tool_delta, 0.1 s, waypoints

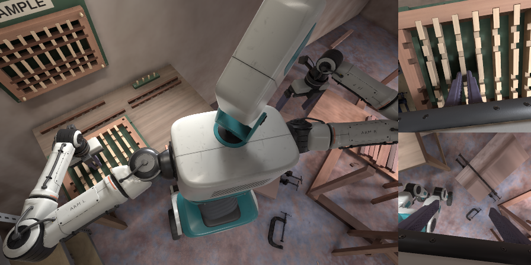R 453 690 512, 0 100 0, 97 0 24, 128. L -369 896 306, 0 100 0, 78 0 62, 11. Base. Camera 1729, 8 87 48, 100 -9 0

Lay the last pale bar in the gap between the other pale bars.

R500500499 L500500502500500501510 B500500500
